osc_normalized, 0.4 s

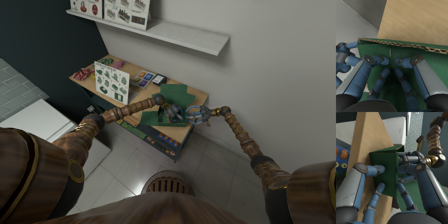R 632 -120 72, -4 96 -29, 70 23 67, 60, tips 0 -41 180, 37 -4 177, -4 38 178, -43 -2 180. L 629 -51 30, 2 -59 -81, -73 54 -41, 28, tips 0 24 179, 24 1 178, 0 -23 178, -25 0 179. Base. Head 5 55. Camera 108 5 859, 57 5 -82, 9 -100 0

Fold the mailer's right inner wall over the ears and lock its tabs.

[0.004, -0.037, 0.039, 0.240, 0.242, -0.047, 0.45, 0.000, 0.000, 0.000, 0.032, 0.028, 0.016, -0.007, 0.007, 0.004, 0.018, 0.012, -0.005, 0.002, 0.005, -0.004, 0.000, 0.000, 0.000, 0.60, 0.000, 0.007, 0.002, 0.006, -0.003, 0.006, 0.005, -0.006, 0.002, 0.000, 0.000, 0.000, 0.000, 0.000, 0.000, 0.000, 0.000]
